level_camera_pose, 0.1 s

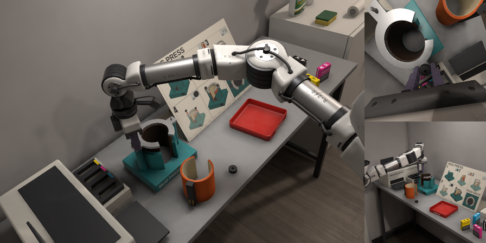R -215 653 658, 0 100 1, 37 0 -93, 27. Base. Camera 816, -8 66 74, 99 12 0
R446663414500600501537500407027 B500500500

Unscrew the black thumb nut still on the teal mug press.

R446663414500600501555500417000
